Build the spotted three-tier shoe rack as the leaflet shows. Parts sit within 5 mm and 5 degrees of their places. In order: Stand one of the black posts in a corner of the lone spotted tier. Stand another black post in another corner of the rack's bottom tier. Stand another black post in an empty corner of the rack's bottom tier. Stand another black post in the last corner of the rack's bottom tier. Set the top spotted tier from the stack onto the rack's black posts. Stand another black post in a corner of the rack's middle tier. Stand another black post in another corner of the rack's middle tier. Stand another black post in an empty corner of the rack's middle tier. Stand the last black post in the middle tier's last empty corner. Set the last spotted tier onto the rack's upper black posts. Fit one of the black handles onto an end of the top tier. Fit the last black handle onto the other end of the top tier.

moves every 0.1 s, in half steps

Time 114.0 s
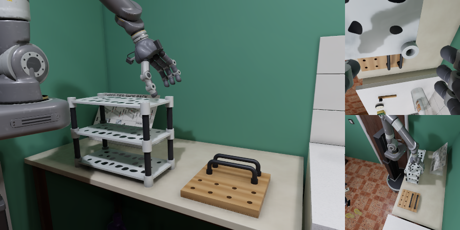C511 R494517471544590502547475585112t500425676i530561678m500561678r470563678e396400421

R562508480504500482500t500510500i500489500m500488500r500489500
R561512477506500483500t500510500i500488500m500488500r500488500
R561514477508500484500t500511500i500488500m500488500r500488500
R557518476507500486500t500512500i500488500m500488500r500488500
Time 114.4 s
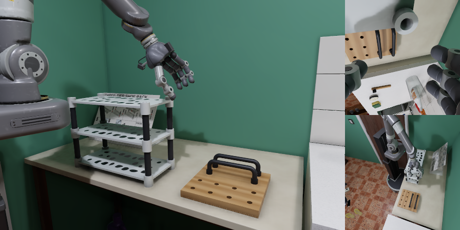C511 R508519466554584506543466584086t500437676i530547678m500546678r470549678e400401427

R554522473509500486500t500512500i500488500m500488500r500488500
R549524475508500488500t500511500i500488500m500488500r500488500
R540522476507500492500t500511500i500488500m500488500r500488500
R533520480508498494500t500512500i500494500m500495500r500489500
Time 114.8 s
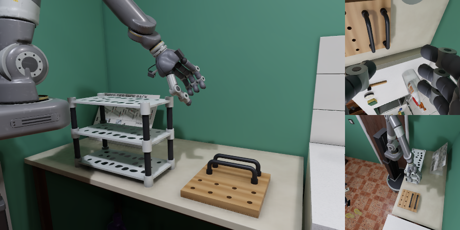C511 R518524461561579511540458581058t500450676i530532678m500532678r470534678e407402433

R526518482508498496500t500512500i500494500m500495500r500494500
R521516482506500496500t500512500r500496500
R518516485506498496500t500512500
R515518488507496498500t500502500e529506483
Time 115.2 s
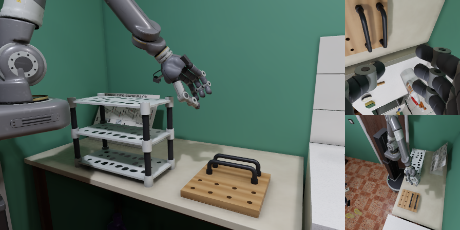C511 R524528458563576515538453580040t500463676i530527678m500527678r470528678e413403434

R521524478509498499500t500507498i500496499m500496499r500495499e540508478
R528534470513496498500t500506500i500500499m500499500r500499500e554514481
R529544468515494501500t500507498i500498499m500497499r500497499e562520480
R527550467516492502500t500501500i500502500m500501500r500502500e568524476
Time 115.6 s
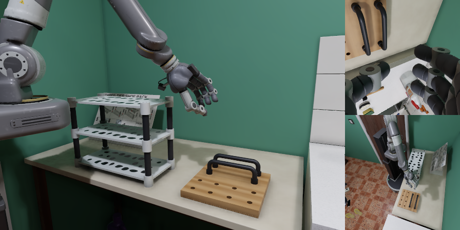C511 R528534453563575522536447577033t500469676i530525678m500525678r470525678e424406429

R526550463518492502500t500501500
R522554461520492505500
R520556462520490505500t500501501
R517556464520490505500
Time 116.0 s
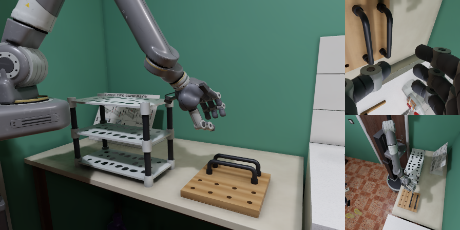C511 R534545445559572536533438571031t500471675i530526678m500526678r470526678e441414422

R518556462521490506500
R517554464521490506500
R517554464519488507500
R516554467519488507500
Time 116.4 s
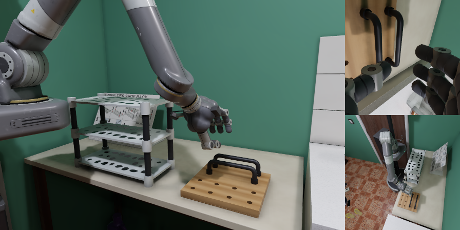C511 R538559436551567553530428562031t500471676i530526678m500526678r470527678e456426411

R517556470520490505500
R518556473520490505500
R517552476517490506500
R517546483515492505500
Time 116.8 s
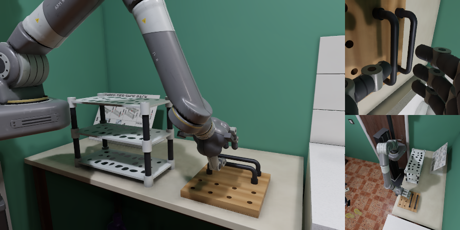C511 R542571431543561567529421554031t500471676i530526678m500526678r470527678e468442400

R513536492512494502500
R510522501
R507510505
R503502503500500500500
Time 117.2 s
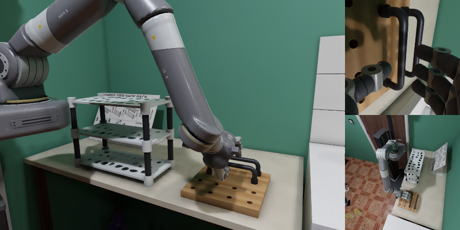C511 R544577430540558571528418550031t500471676i530526678m500526678r470527678e472450396

hold
R500500500
hold
hold
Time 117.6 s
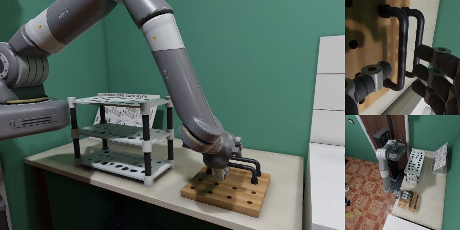C511 R544577430540558571529418550031t500471676i530526678m500526678r470527678e472450396

R506506508
R511514517
R516522527
R519526535499500497500t500505499i500497500m500497500r500496500
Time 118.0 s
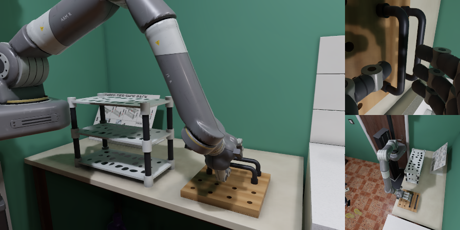C511 R546580434540558571529418550031t500471676i530526678m500526678r470527678e474453398

R514524531t500512499i500489500m500489500r500489500
R512516519t500512500m500489500r500488500
R505506510t500501500i500501500m500501500r500499500
R501502504t500505498i500498499m500498499r500498499
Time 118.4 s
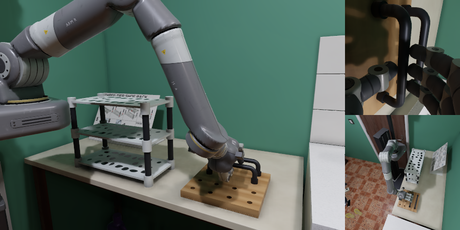C511 R549584439541557571528418550014t500481676i530519678m500518678r470518678e476456400

Rt500512495i500494498m500494498r500494498
Rt500520492i500488497m500488497r500489497
Rr500489496
Rm500490496
R500498500m500490496
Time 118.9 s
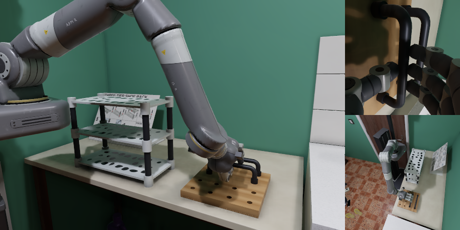C511 R549584439541557571528418550010t500483675i530517677m500517678r470517678e476456400

R500490500
R500478500
R500470500
R498462499
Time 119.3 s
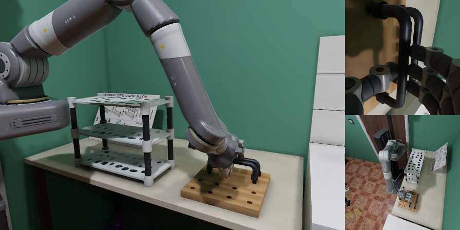C511 R549580439541557571528418550010t500483675i530517677m500517678r470516677e475453400

R497444501500498500500
R492426504500496500500
R485412505500492500500
R478402509500490500500
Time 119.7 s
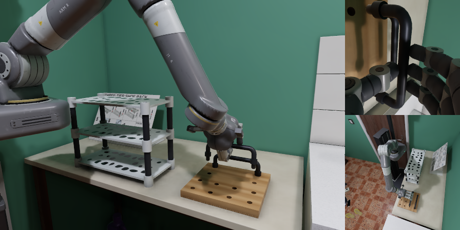C511 R547564440539557572526418551010t500483675i530517678m500517678r470516677e468441402

R471400511501486503500
R465400515501484503500
R460404517500482500500
R455406520500478500500
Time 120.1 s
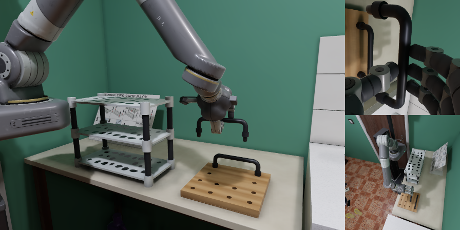C511 R539542443530558576521418554010t500483675i530517678m500517678r470516677e456427406

R451410523502476501500
R446414525502476501500
R440418530502474501500
R435422532500472500500
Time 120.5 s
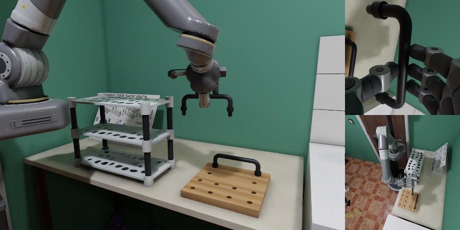C511 R527523448517558580511418557010t500483675i530517678m500517678r470516677e444417409

R430430534500470500500
R427436538502468501500
R422442540501468503500
R419448541501468503500
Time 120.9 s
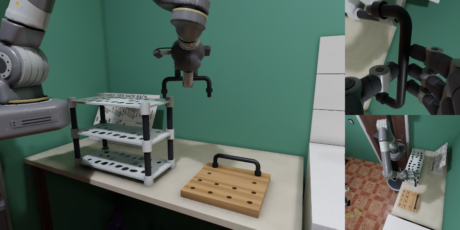C511 R510508457499558581498419558010t500483675i530517678m500517678r470516677e432410413

R414458544502468501500
R412466545502468501500
R409474546501468503500
R409480546501468503500t500516493r500491497
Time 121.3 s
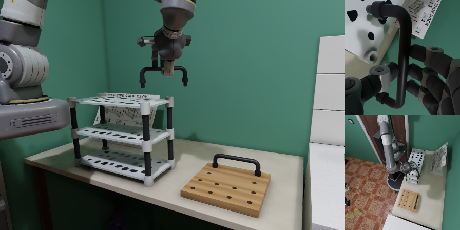C511 R490500466480558579485418556010t500483675i530517678m500517678r470516677e422406417

R407486547502468501500
R407492547500468500500
R407496547500470500500
R407500547502472501500
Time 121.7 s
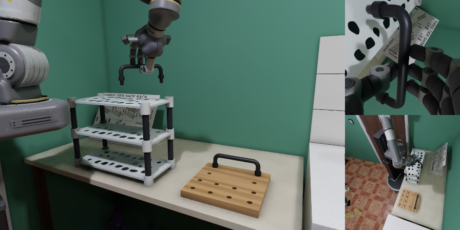C511 R472498475464558573474419552010t500483675i530517678m500517678r470517678e413403421

R405504545501472503500
R406506543499472502500
R405508545500472500500
R403510544500472500500
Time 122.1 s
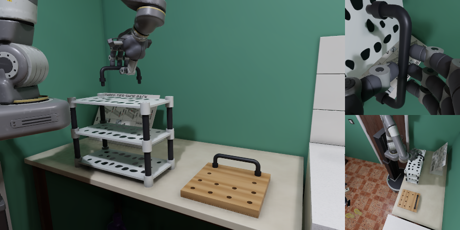C511 R448499487448558563462419544010t500483675i530517678m500517678r470517678e406401424

R404512542499474502500
R406514543501474503500
R406514543502474501500
R407516539500476500500
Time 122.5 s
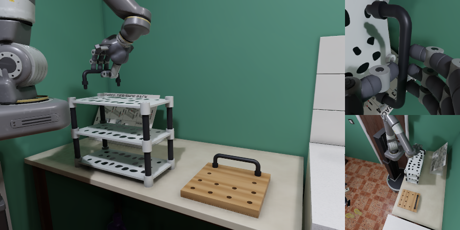C511 R426502496436558551455418535010t500483675i530517678m500517678r470517678e401401426

R418516534500480500500
R430516528500484500500
R450516520502488501500
R470516513502492501500
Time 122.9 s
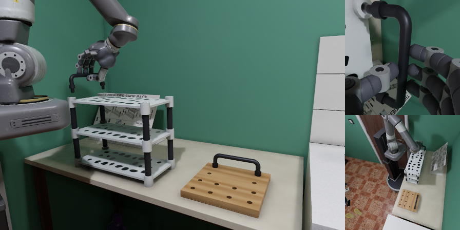C511 R411506502430558542450418530010t500483675i530517678m500517678r470517678e400401428

R487510506
hold
R501498498500500500500
hold
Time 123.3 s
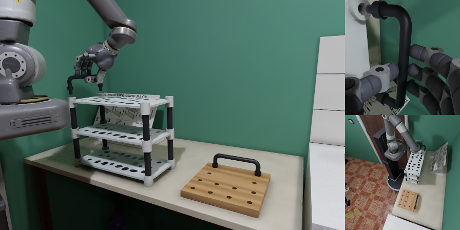C511 R408507503429557540450418528010t500483675i530517678m500517678r470517678e401401428

R502500501
R504506499503500503500
R505512498504498508500
R503522497
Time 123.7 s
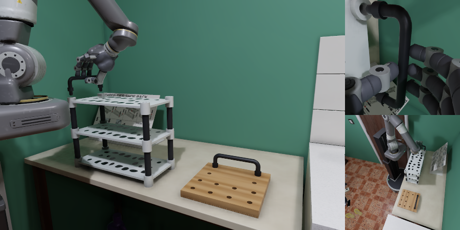C511 R408509503427555541452416526010t500483675i530517678m500517678r470517678e405402429

R503528499501500503500t500515494i500490496
R498528499
R498524499e525504501
R500514500
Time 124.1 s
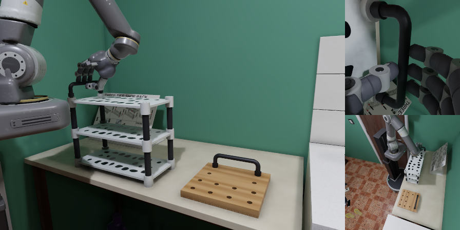C511 R409515503426554541453416526010t500483675i530517677m500516678r470516677e412403430

hold
hold
R500500500
Rt500511496i500493498m500493498r500493498
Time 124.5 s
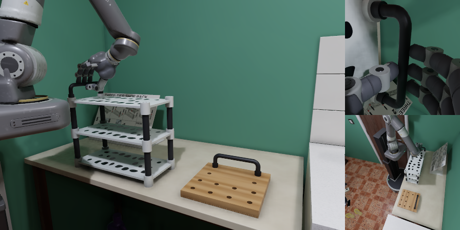C511 R409515503426554541453416526010t500483675i530517677m500517678r470517678e413403430

Rt500504498i500498499m500498499r500498499
R500498500t500499500i500501500m500501500r500501500
Rt500498500i500502500m500502500r500502500
Rt500497500i500503500m500503500r500503500
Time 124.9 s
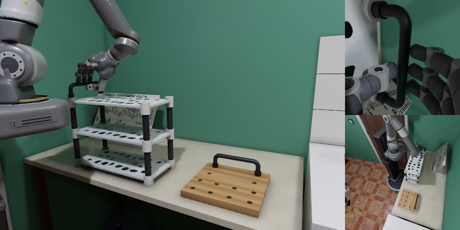C511 R409515503426554541453416526014t500481675i530518678m500518678r470518678e412403430

Rt500496500i500504500m500504500r500504500
Rt500492500i500507500m500507500r500507500
hold
R503498499t500494500m500504500r500504500
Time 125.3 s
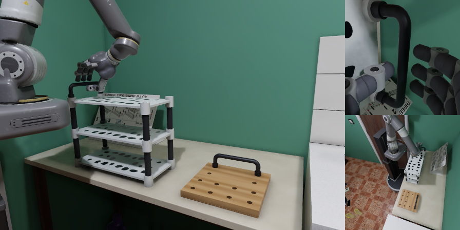C511 R409515503426554541453416526024t500476675i530523678m500523678r470523678e412403430

R510494495r500502500
R521486488m500501500
R540476476500502500500t500499500i500501500
R560470468500506500500
